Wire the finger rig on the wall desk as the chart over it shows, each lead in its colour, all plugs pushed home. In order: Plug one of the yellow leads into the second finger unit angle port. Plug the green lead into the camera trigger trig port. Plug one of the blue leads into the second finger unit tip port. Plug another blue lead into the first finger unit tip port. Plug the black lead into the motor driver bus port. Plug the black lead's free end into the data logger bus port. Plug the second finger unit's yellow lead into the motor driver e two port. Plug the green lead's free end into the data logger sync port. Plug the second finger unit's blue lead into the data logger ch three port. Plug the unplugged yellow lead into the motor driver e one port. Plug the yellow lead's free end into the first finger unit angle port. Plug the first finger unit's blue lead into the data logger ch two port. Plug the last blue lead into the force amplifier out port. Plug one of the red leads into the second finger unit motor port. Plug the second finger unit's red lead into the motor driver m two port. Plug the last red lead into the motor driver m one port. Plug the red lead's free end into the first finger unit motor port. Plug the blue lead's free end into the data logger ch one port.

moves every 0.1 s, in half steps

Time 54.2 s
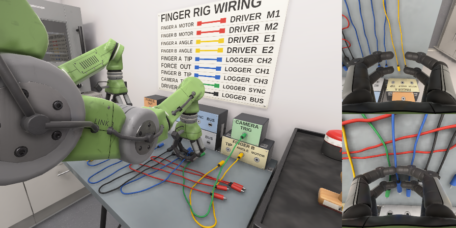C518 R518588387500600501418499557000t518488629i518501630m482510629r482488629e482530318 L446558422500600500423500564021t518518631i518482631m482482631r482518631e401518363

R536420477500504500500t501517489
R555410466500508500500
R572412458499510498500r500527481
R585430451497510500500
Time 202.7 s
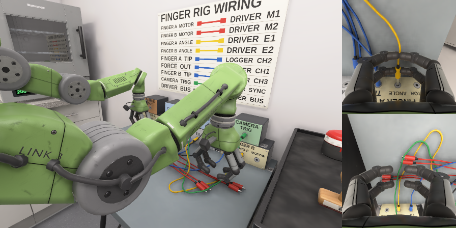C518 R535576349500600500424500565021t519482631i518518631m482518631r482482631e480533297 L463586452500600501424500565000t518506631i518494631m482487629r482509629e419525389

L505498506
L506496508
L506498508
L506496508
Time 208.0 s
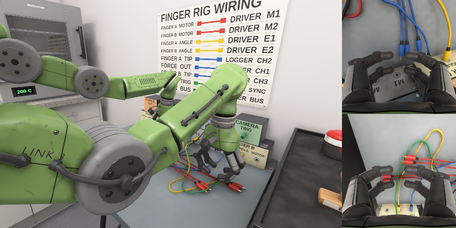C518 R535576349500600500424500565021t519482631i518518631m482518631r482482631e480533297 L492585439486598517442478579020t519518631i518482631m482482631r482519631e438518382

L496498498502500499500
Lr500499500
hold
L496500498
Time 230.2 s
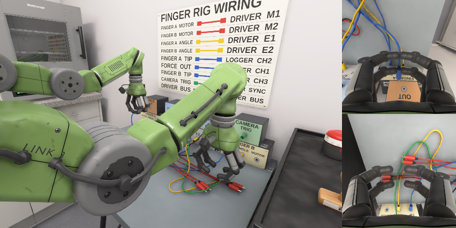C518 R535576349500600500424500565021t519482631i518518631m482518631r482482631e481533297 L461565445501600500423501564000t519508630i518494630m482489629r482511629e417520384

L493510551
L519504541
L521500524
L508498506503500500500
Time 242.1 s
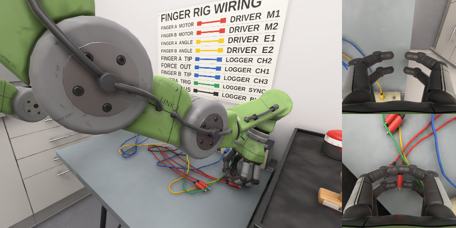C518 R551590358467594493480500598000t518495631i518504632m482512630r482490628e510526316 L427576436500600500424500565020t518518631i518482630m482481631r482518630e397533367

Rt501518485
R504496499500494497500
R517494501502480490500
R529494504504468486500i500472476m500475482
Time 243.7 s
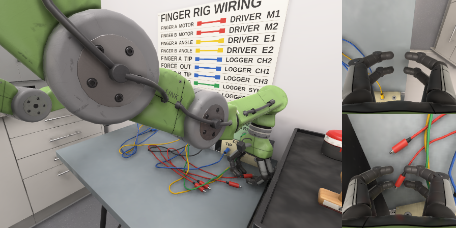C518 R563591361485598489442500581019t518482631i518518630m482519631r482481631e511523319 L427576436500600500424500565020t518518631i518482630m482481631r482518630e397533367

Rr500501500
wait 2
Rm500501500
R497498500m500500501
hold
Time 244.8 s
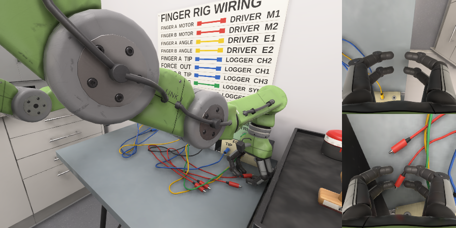C518 R562591361485598490442500581020t518482630i518518630m482518630r482482631e511523319 L427576436500600500424500565020t518518631i518482630m482481631r482518630e397533367

R489498496502520496500
R479498497503542492500
R476500497507548489500
R479500500507540486500
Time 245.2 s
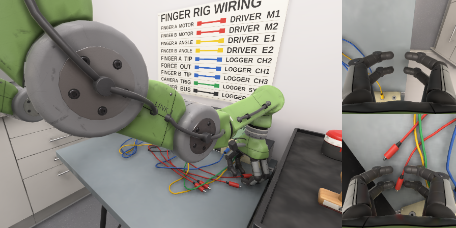C518 R560591361488599495461500592020t518482630i518518630m482518630r482482631e507529316 L427576436500600500424500565020t518518631i518482630m482481631r482518630e397533367

R487506500507524484500
R493508501507510481500t500503500i500497500m500498500r500503500
R497506500504502486500t500505500i500495500m500495500r500505500
Rr500505500
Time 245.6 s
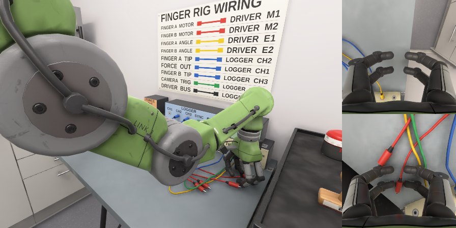C518 R558592362500600500472500596015t518484630i518516630m482516630r482484631e500535312 L427576436500600500424500565020t518518631i518482630m482481631r482518630e397533367

Rt500504500i500495500m500495500r500505500
Rt500503500i500495500m500495500r500505500
Rt500503500i500495500m500500501r500501500
Rt500503500i500495500m500501500r500499500
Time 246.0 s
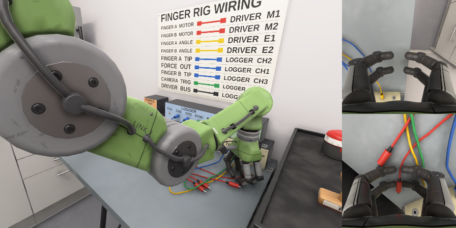C518 R558592362500600500472500596006t518489631i518511631m482513631r482487631e500535312 L427576436500600500424500565020t518518631i518482630m482481631r482518630e397533367

Rt500504500i500495500
Rt500504500i500495500
Rt500504500i500495500
Rt500504500i500495500
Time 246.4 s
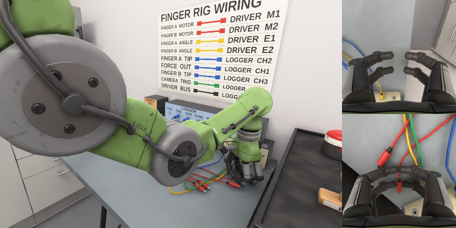C518 R558592362500600500472500596000t518492631i518507631m482514631r482486631e500535312 L427576436500600500424500565020t518518631i518482630m482481631r482518630e397533367

Ri500494500
Rt500503497i500494496m500495497r500505497
Rt500510492i500484488m500484491r500516491
Rt500516486i500475479m500476483r500524483
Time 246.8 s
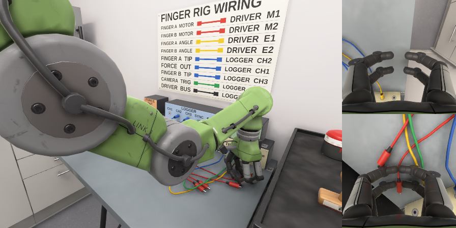C518 R558592362500600500472500596000t518493631i518506631m482512629r482488630e500535312 L427576436500600500424500565020t518518631i518482630m482481631r482518630e397533367

Rt500519485i500473477m500475482r500526481
Rr500525482
Ri500474478
hold
hold
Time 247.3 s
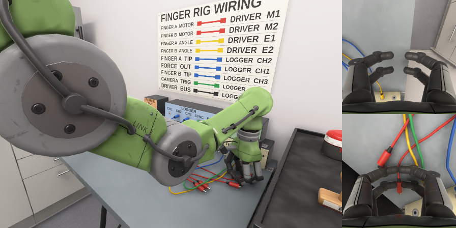C518 R558592362500600500472500596000t518493631i518506631m482511629r482489629e500535312 L427576436500600500424500565020t518518631i518482630m482481631r482518630e397533367

R499480498
R499458498
R499440498502498499500i500473478
R497434497500496500500
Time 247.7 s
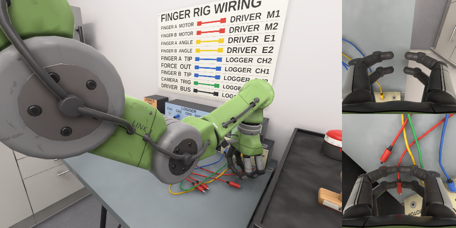C518 R558585362500600500471500596000t518493631i518506631m482511629r482489629e500534312 L427576436500600500424500565020t518518631i518482630m482481631r482518630e397533367

R500412497500494500500
R502396496500488500500
R505398493500470500500m500475483
R508420488498450501500
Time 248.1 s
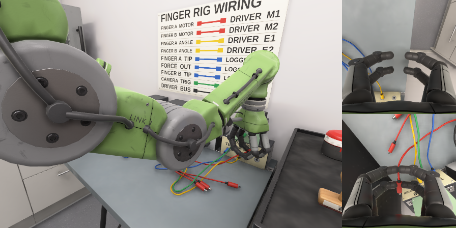C518 R559567361501600501461499592000t518493631i518506631m482511629r482489629e502527313 L427576436500600500424500565020t518518631i518482630m482481631r482518630e397533367

R510472484498436501500
R513528484498434501500
R509580489498452501500e495514491 Le501502502
R510602497499474498500
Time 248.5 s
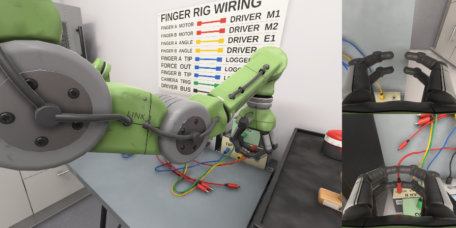C518 R561570358500600500427500569000t518493631i518506631m482511629r482489629e503526312 L427576436500600500424500565020t518518631i518482630m482481631r482518630e397533367

R516594513502488499500
R523568527
R531540537
R529524533
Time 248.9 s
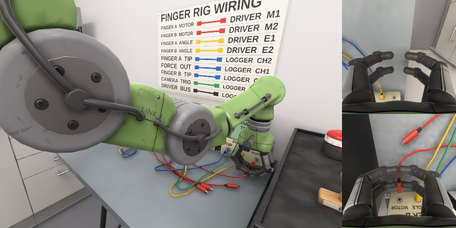C518 R565584362499600500423500564000t518493631i518506631m482511629r482489629e506526315 L427576436500600500424500565020t518518631i518482630m482481631r482518630e397533367

R518508521
R505500509
R498498501
hold
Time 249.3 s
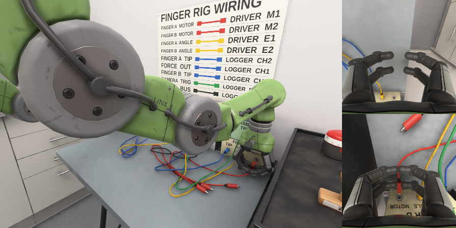C518 R568587366500600500424500565000t518493631i518506631m482511629r482489629e508525317 L427576436500600500424500565020t518518631i518482630m482481631r482518630e397533367

hold
hold
R501498502
R505496503
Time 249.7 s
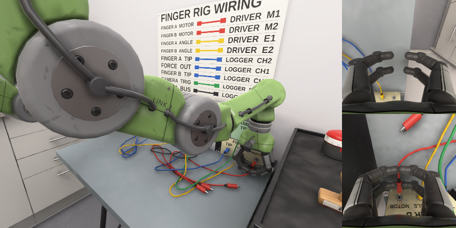C518 R568587366500600500424500565000t518493631i518506631m482511629r482489629e508525317 L427576436500600500424500565020t518518631i518482630m482481631r482518630e397533367

R507494505499500498500
R507494505
R505498506
R506500508
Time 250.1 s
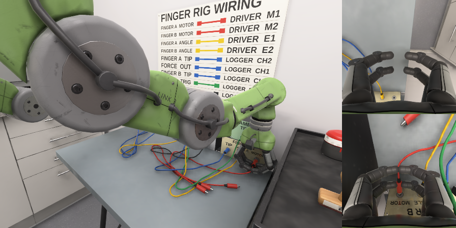C518 R570586368501600500424501565000t518493631i518506631m482511629r482489629e510523319 L427576436500600500424500565020t518518631i518482630m482481631r482518630e397533367

R505500506
R506494508
R506492508
R509490511
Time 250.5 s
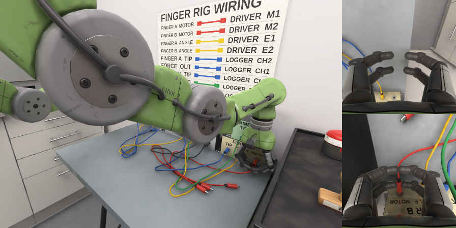C518 R571586369500600499424501565000t518493631i518506631m482511629r482489629e511521320 L427576436500600500424500565020t518518631i518482630m482481631r482518630e397533367

R510490512
R512488514
R513486515
R513488515
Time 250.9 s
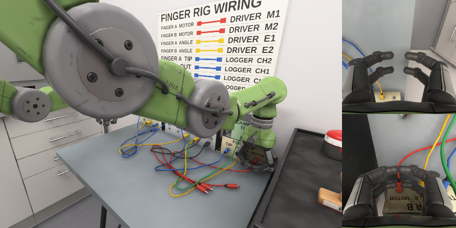C518 R572586370500600499424500565000t518493631i518506631m482511629r482489629e512519322 L427576436500600500424500565020t518518631i518482630m482481631r482518630e397533367

R513486515m500475482r500525482
Ri500473477
hold
R513486512t500519485
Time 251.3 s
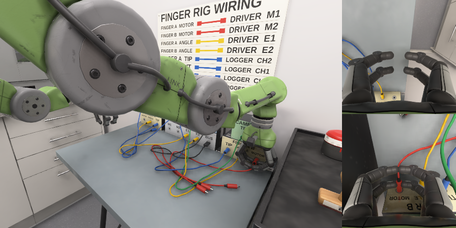C518 R572586370500600499424500565000t518493631i518506631m482511629r482489629e513518322 L427576435500600500424500565020t518518631i518482630m482481631r482518630e397533368

hold
R512486511
R505486503
R500486497t500518485i500473478m500476482r500525482
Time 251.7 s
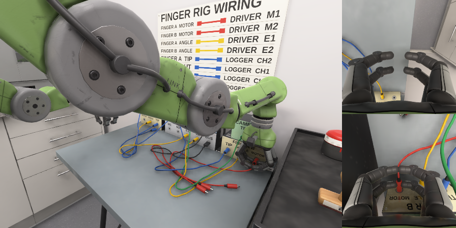C518 R572586370500600499424500565000t518493631i518506631m482511630r482489630e512519322 L427576436500600500424500565020t518518631i518482630m482481631r482518630e397533368

Rt500511490i500482486m500483489r500518489
R500488500t500498497i500500496m500497497r500504497
Rt500489499i500511499m500507500r500494500
Rt500489500i500513500m500508501r500493501
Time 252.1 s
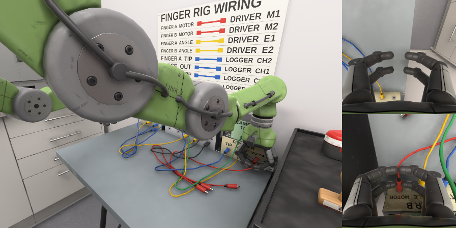C518 R572585370501600500424501565001t518490629i518507629m482512630r482488630e512520321 L427576436500600500424500565020t518518631i518482630m482481631r482518630e397533367

Rt500490501i500514501m500508501r500492501
Rt500497500i500506501r500496501
Rr500499500
Ri500499500
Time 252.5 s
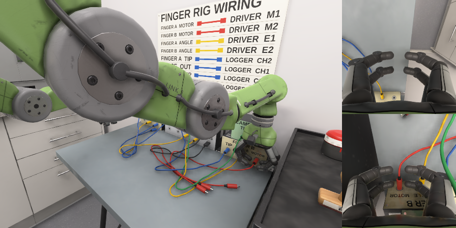C518 R572584370501600500424501565021t518482630i518519631m482520631r482482631e512520321 L427576436500600500424500565020t518518631i518482630m482481631r482518630e397533367

hold
hold
R496496495
R490490488
R479484478m500499500
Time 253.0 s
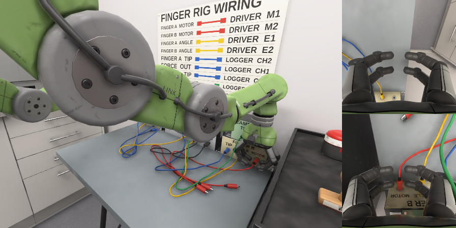C518 R571583369501600500424501565021t518482630i518518631m482520631r482482631e511520320 L427576436500600500424500565020t518518631i518482630m482481631r482518630e397533367

R473482471
R470480468
R469474466m500499500
R470462468500502500500
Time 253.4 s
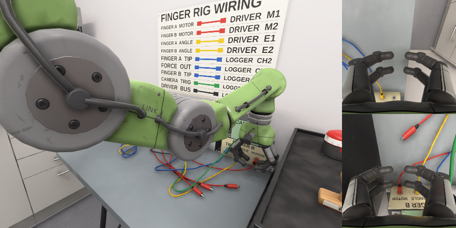C518 R566580363501600500424501565020t518482630i518518631m482518631r482482631e505526315 L427576436500600500424500565020t518518631i518482630m482481631r482518630e397533367

R475440477498506501500
R477420483498514501500
R469408485500530503500
R452416481500550503500
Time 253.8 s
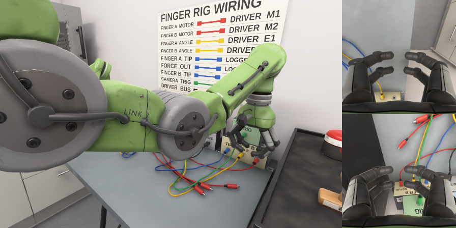C518 R561565359501600500432501573020t518482630i518518631m482518630r482482631e502524312 L427576436500600500424500565020t518518631i518482630m482481631r482518630e397533367

R431456472500578503500
R419506467500598503500
R426558469500590503500
R445588479500568503500
